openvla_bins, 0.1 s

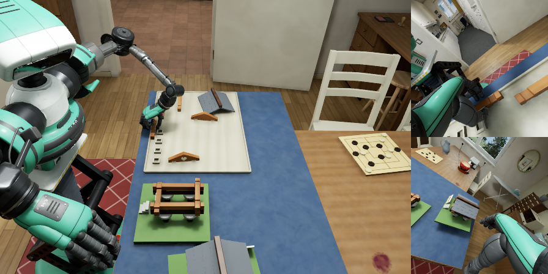R -218 189 564, -2 76 64, 99 10 -9, 96, tips 15 -12 123, 21 106 124, 4 106 125, -13 107 122, -28 104 102. L -234 -48 1422, -3 76 64, 100 1 4, 26, tips 15 -26 125, 24 -68 126, 6 -67 125, -10 -41 66, -22 -39 59. Base. Camera 915, 3 -76 -64

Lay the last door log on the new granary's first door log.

128 128 128 128 128 128 255 128 128 128 128 128 128 128 128 128 128 128 128 128 128 128 128 128 129 128 128 128 15 128 127 128 128 129 128 128 129 128 128 128 128 128 128 128 128 128 128
